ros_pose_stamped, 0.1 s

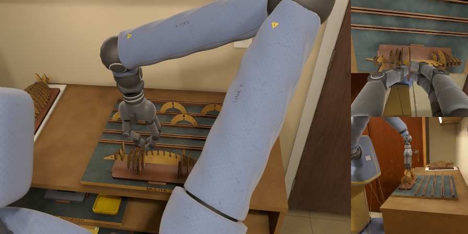R 586 -71 155, 1 -8 -100, -1 -100 8, 0, tips 0 -11 176, 15 9 178, -15 9 178. Base. Camera -147 -307 905, 75 14 -65, 14 -99 -4
pose: {position: {x: 0.5864, y: -0.0712, z: 0.1547}, orientation: {x: 0.999, y: -0.004, z: 0.007, w: 0.038}}
gripper: {position: 0.0000}
thumb: {thumb_x: 0.0000, thumb_y: -0.0107, thumb_z: 0.1756}
index: {index_x: 0.0152, index_y: 0.0089, index_z: 0.1776}
middle: {middle_x: -0.0152, middle_y: 0.0092, middle_z: 0.1776}
base: {forward: 0.0000, left: 0.0000, turn_left: 0.000}

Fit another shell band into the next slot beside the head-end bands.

pose: {position: {x: 0.5868, y: -0.0710, z: 0.1495}, orientation: {x: 0.999, y: -0.003, z: 0.008, w: 0.039}}
thumb: {thumb_x: 0.0000, thumb_y: 0.0161, thumb_z: 0.1595}
index: {index_x: 0.0152, index_y: -0.0138, index_z: 0.1658}
middle: {middle_x: -0.0152, middle_y: -0.0135, middle_z: 0.1659}
base: {forward: 0.0001, left: 0.0000, turn_left: 0.000}
